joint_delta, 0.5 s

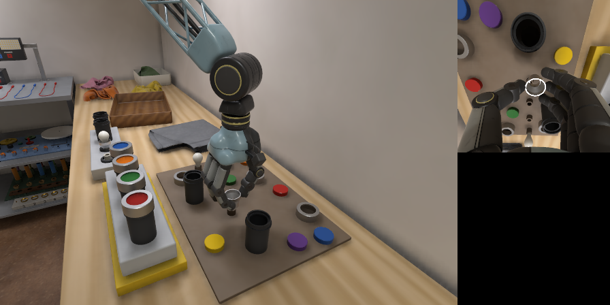R joints 18 57 -53 112 -115 -47 -51, 386 -517 903, 1 -1 -100, -54 84 -1, 36, tips 0 -27 175, 30 22 177, 0 32 179, -30 22 177. Torso joints 584. Camera -123 -554 1279, 88 9 -46, 11 -99 2

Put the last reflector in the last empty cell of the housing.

R352424442576451493596485t500501500i500503501m500492498r500503501
